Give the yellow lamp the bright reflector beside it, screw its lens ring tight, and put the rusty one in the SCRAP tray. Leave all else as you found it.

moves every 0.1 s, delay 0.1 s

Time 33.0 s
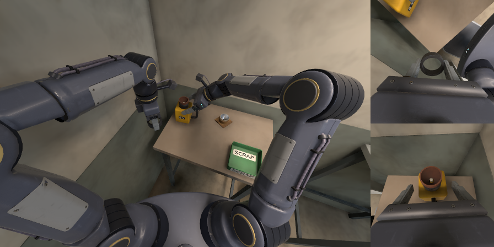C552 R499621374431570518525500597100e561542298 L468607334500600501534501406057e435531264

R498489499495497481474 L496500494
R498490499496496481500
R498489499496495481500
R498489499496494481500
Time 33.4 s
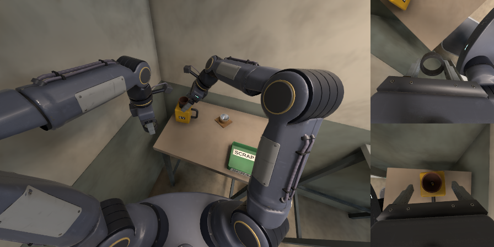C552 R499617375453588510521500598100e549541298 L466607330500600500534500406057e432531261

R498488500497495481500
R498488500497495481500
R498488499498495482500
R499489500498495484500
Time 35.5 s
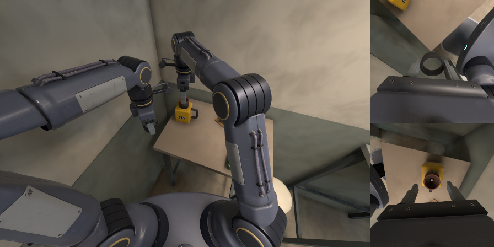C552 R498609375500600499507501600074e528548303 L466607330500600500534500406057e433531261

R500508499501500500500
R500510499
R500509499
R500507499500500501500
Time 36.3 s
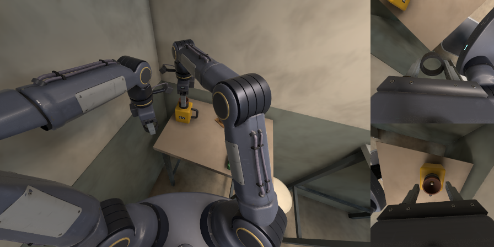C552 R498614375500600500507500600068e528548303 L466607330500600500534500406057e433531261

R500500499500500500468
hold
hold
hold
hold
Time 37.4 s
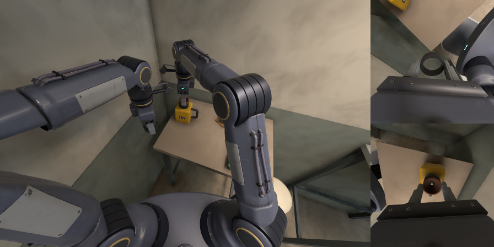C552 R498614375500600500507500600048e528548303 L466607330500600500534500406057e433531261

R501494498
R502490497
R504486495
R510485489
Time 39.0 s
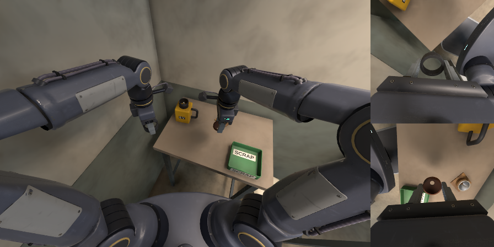C552 R538618336500600501507499600048e562531269 L466607330500600500534500406057e433531261

R538515463
R537515463
R535514464
R530512469
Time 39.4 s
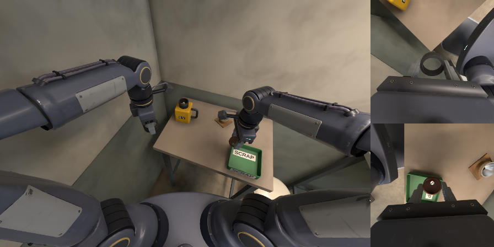C552 R553625321500600501507499600048e578534256 L466607330500600500534500406057e432531262

R525510475
R517507482
R510504488
R504501494
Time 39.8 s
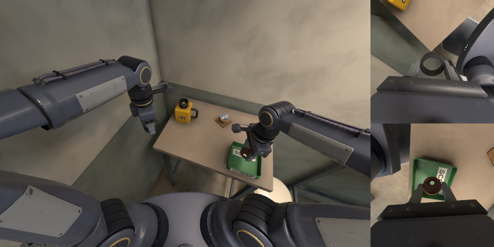C552 R563629312500600501507499600048e588539245 L466607330500600500534500406057e432531262

R501500498
hold
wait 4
R499499500
hold
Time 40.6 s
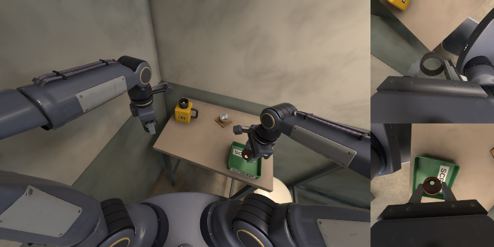C552 R563629311500600500507500600048e588539244 L466607330500600500534500406057e432531262

hold
hold
R500503499
R500508499
R500516499
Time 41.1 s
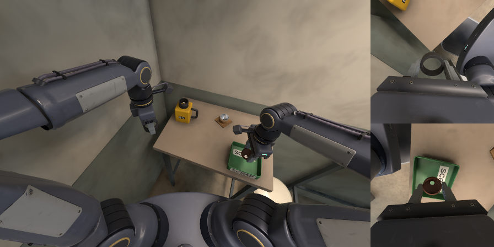C552 R563629311500600500507500600048e588539244 L466607330500600500534500406057e432531262

R500520499
R499521499
R499518499
R500511499
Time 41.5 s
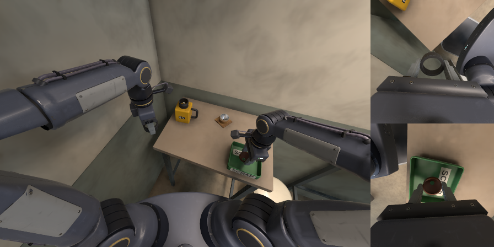C552 R563637311500600500507500600048e584536249 L466607330500600500534500406057e432531262

R500505499500500500520
hold
hold
hold
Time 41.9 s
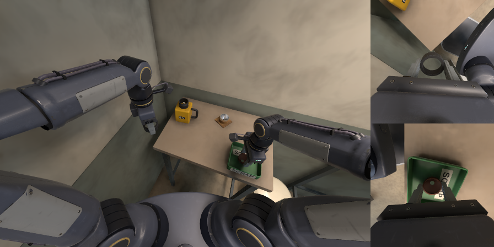C552 R563641312500600500507500600048e582535251 L466607330500600500534500406057e432531262

hold
hold
hold
hold
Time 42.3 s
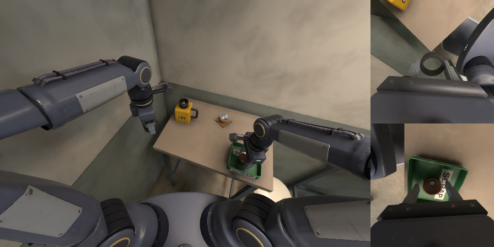C552 R563641311500600500507500600068e582535251 L466607330500600500534500406057e432531262

R500495499
R500491500
R499485504
R497481509500500500508
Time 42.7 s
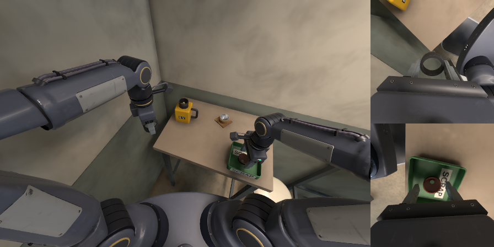C552 R563638312500600500507500600068e583536250 L466607330500600500534500406057e432531262

R495481520
R493485532
R490491545
R489496551e455489548
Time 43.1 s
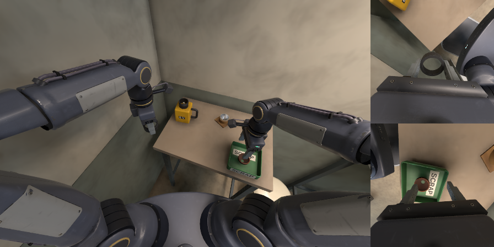C552 R561631322500600500507500600076e579534255 L466607330500600500534500406057e432531262

R488499556501499500500
R487499557
R488500557
R488500556
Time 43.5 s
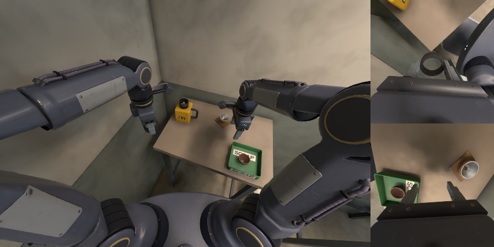C552 R555631349500600500506500600076e558533280 L466607330500600500534500406057e433531262

R489500550
R491499541
R494499528
R497499517
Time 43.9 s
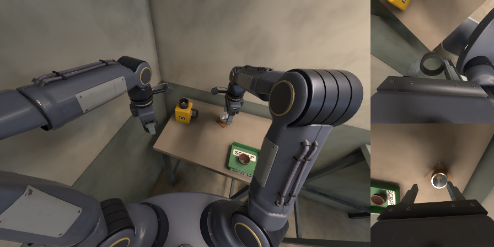C552 R551631365500600500506500600076e551538293 L466607330500600500534500406057e433531261

R499499507
hold
R499500499500499500500
hold
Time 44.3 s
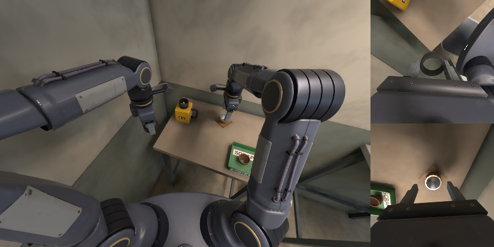C552 R551631368500600500506500600076e550540297 L466607330500600500534500406057e432531261

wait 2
R501501500500500500492
R501504500
R502508501
R502511500501501500500
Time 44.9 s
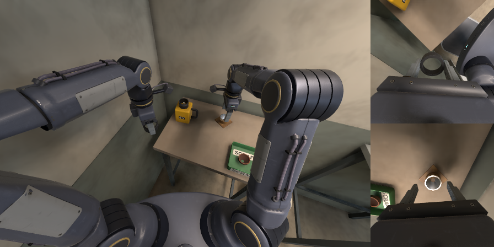C552 R551632369500600500505500600076e550541297 L466607330500600500534500406057e432531261

R502512500
R501511500
R500509500
R500505499
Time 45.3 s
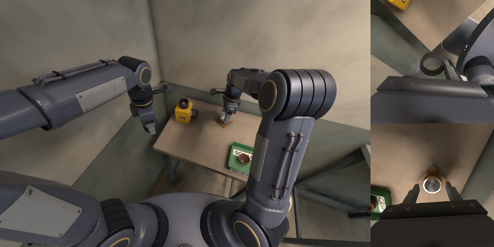C552 R552637369500600501506499600068e549542299 L466607330500600500534500406057e432531261

R500502499
hold
hold
R500499499500500500468
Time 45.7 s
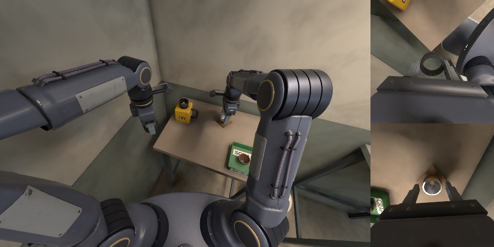C552 R551639369500600501506499600068e549542300 L466607330500600500534500406057e432531261

hold
hold
hold
hold
hold
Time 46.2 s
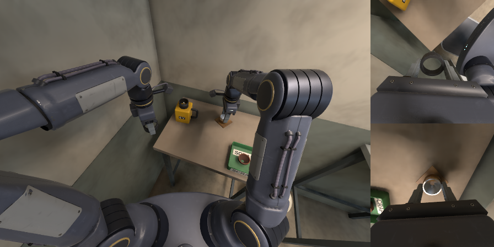C552 R551639369500600501506499600048e549542300 L466607330500600500534500406057e432531261

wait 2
R500496499
R500493499
R498487499
R494482500
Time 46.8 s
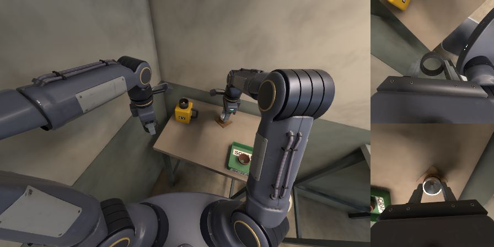C552 R551637369500600501506499600048e549542299 L466607330500600500534500406057e432531261

R486477501500499500500
R478472502
R468469503500499500500
R461469504500499500500
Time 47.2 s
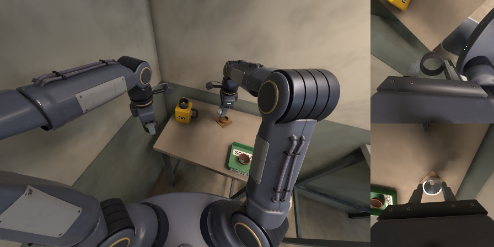C552 R545627370500600501505499600048e548540297 L466607330500600500534500406057e432531261

R458470504
R455469504499499500500
R454470504499498500500
R454473504500498501500
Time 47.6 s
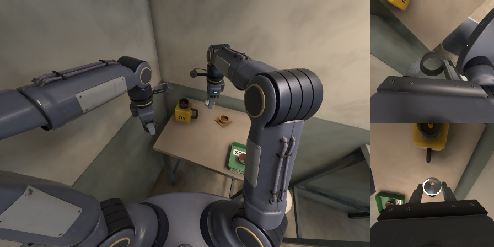C552 R526614372500600500504500600048e541540296 L466607330500600500534500406057e433531261

R454478504
R453483504500499500500
R458489504500498500500
R465494504
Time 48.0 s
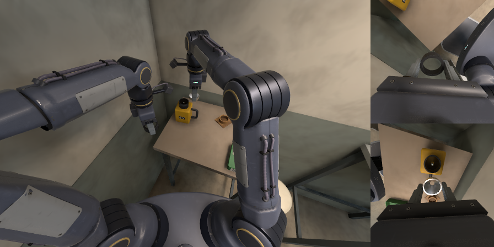C552 R505605374500600500501500600048e530545300 L466607330500600500534500406057e433531261

R476497502
R485499500
R494499500
hold
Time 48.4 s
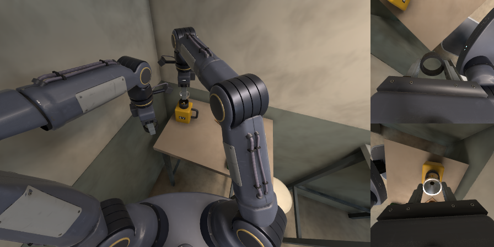C552 R498605375500600500501500600048e526547302 L466607330500600500534500406057e433531261

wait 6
R501499499
hold
hold
R501501498
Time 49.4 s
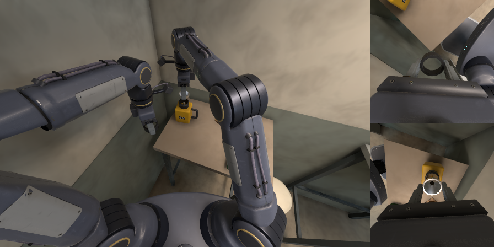C552 R498605375500600500501500600048e526548302 L466607330500600500534500406057e433531261

R501504498
R500508499
R500512499
R500515499
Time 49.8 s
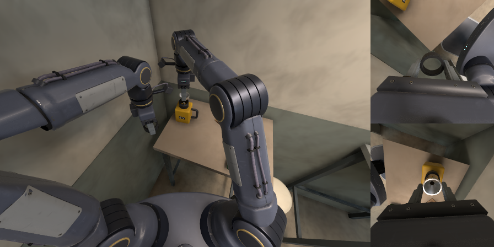C552 R498607375500600500501500600048e526548302 L466607330500600500534500406057e433531261

R500515499
R500512499
R500509499
R500505499
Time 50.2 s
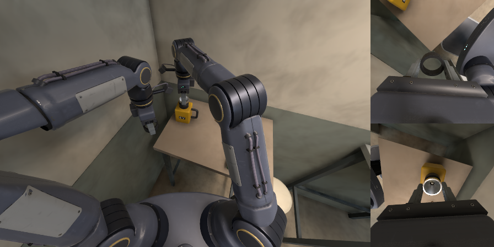C552 R497613375500600500501500600048e526548302 L466607330500600500534500406057e433531261

R500502499
hold
R501500499
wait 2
R501500499500500499515
hold
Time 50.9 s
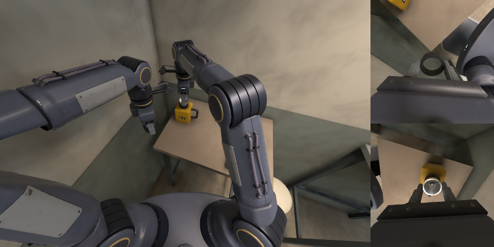C552 R497614375500600500501500600048e525548302 L466607330500600500534500406057e433531261

hold
hold
hold
hold
R500500499500500501539
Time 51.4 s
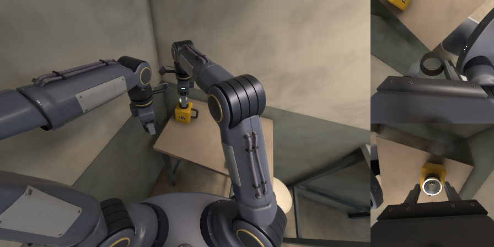C552 R497614375500600500501500600063e525548302 L466607330500600500534500406057e433531261

R501500499501501503500
R502501499501502505500
R502502499502503508500
R502505498503505511500
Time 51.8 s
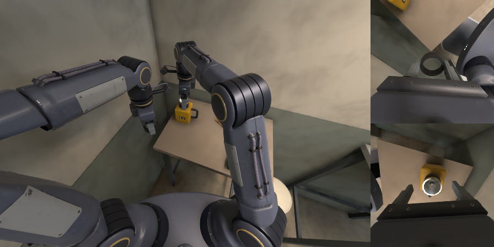C552 R498615375495600501503499600102e527547301 L466607330500600500534500406057e433531261

R503506498503506515500
R504506498503506517500 L501499500
R505506499503507517500 L501500501
R504506498502507517500 L504500505
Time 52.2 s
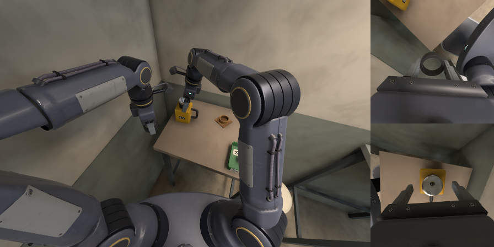C552 R499618375474596506512496599102e536543299 L466607330500600500534500406057e433531261

R503506498502506518500 L509499511501501500500
R504506499502505518500 L515499519501503500500
R503506499502504517500 L520499528500504500500
R502506499502503517500 L524499535500504500500
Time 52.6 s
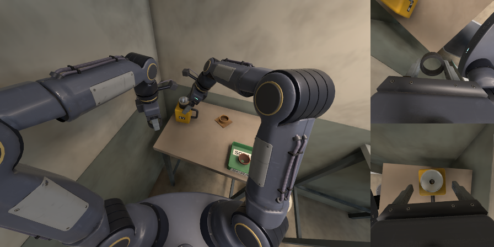C552 R500621374452587512521498598102e547541297 L471607336500600500532501405057e437531266

R500506499503502518500 L527499539500505500500
R499507499503501517500 L529499540501505499500
R499507499504500516500 L528499540501505499500
R499507499504500517490 L528500540501505500500
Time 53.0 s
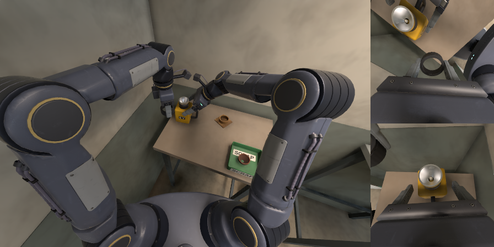C552 R500624374432572516524500597102e557542299 L482607353500600500525500403057e449534280

R498507499504500517500 L528501540500505500500
R499507499504500517500 L525502536500505500500
R498507499505500517500 L521503531501504500500
R499507499505500517500 L516503522501503499500
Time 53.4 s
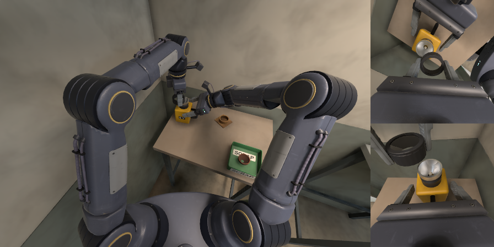C552 R500627374417552520524500597092e566547303 L493608370500600500518500402057e461543296

R498506499504499517500 L510502514
R499505499504500515500 L504500507
R499505499504500513500e510519515
R500503499503500510500
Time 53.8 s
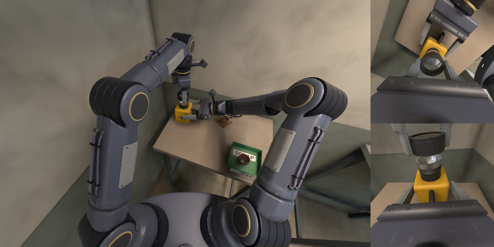C552 R499630374407528523524500597092e575557311 L497609375501600500516500401057e466549303

R499502499502500506500
R499500499501500503500
R499500499
hold
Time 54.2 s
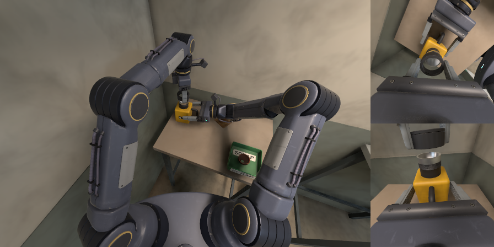C552 R499631374405521524524500597092e577560313 L497609375501600500516500401057e466549302

hold
R500499499500500500474
hold
hold
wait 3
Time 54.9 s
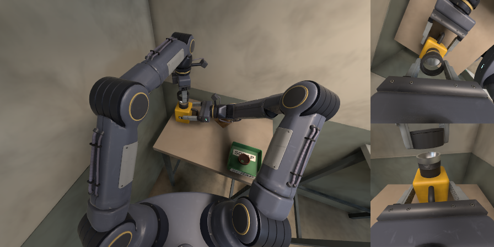C552 R499631374405521523524500597078e577560313 L497609375500600500516500401057e466549303

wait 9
R499499499
R498500499
L498499499
hold
hold
hold
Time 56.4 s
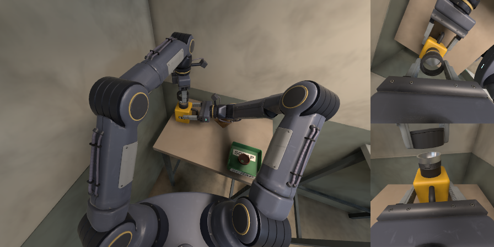C552 R499631374405521523524500597078e577560313 L497609375500600500516500401057e466549303

L500500499
L500502498500501501500
L501504498
L501504498
L500504499
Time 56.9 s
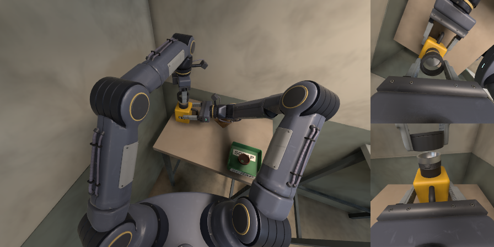C552 R499631374405521523524500597078e577560313 L497610375499600500515500401057e466550303

L499505499
L499505499500499500500
L499504499500495500500
L499501499500490500500
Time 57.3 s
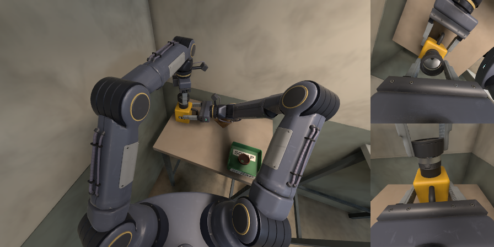C552 R499631374405521523524500597078e577560313 L497612375499600500516500401057e466550303

L499500499500487500500
L499500499500487500500
L499502499500492500500
L499504499
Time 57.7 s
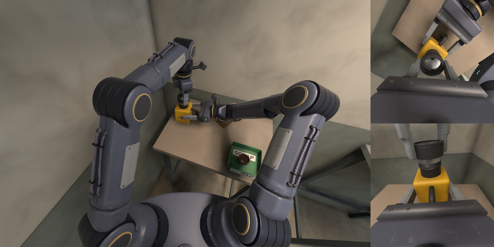C552 R499631374405521523524500597078e577560313 L497613375499600500532500405057e467550303

L499504499
L499504499
L498503499500504499500
L499501499500508499500
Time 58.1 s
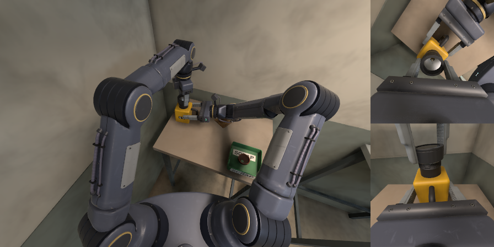C552 R499631374405521523524500597078e577560313 L497615375499600500534500406057e467550303

L499500499501511500500
R498500499 L499500499501511500500
L499500499500510500500
L499500499500508500500
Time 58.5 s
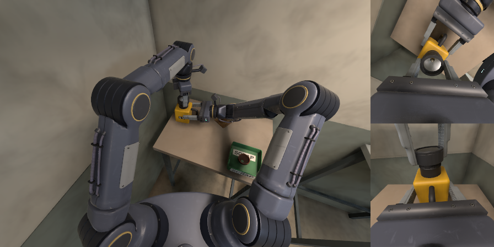C552 R499631374405521524524500597078e577560313 L497615375500600501521501402057e466550303

L499500499500505500500
hold
hold
L499500499500511500500
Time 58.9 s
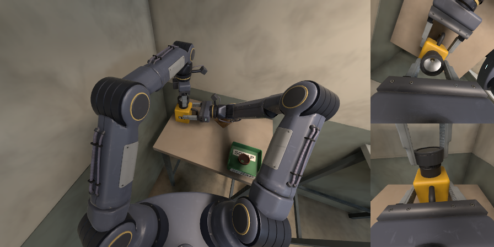C552 R499631374405521523524500597078e577560313 L497615375500600500513500401057e466550303

L499500499500524500500
L499500499500539500500
L499500499500550500500
L499500499500554500500
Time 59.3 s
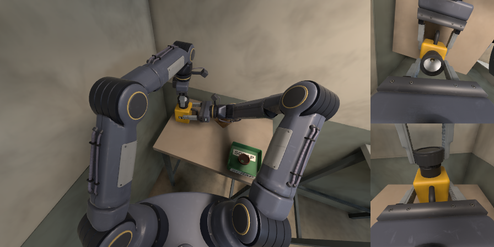C552 R499631374405521523524500597078e577560313 L497615375500600500480500402057e464550304

L499500499500557500500
L499500499500555500500
L499500499500555500500
L499500499500556500500
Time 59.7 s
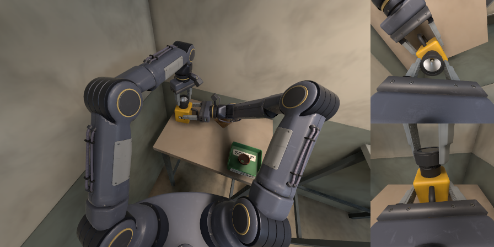C552 R499631374405521523524500597078e577560313 L497616375500600500416500445057e460551306

L499500499500556500500e489506508
L499500499500556501500
L499500499500556501500
L499500499500557501500
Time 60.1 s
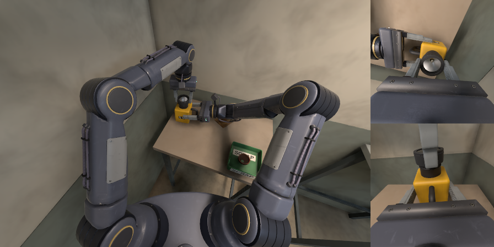C552 R499631374405521523524500597078e577560313 L497615375500600500406500533057e455553308

L499500499500556501500
L499500499500556501500
L499500499500556501500
L499500499500557501500
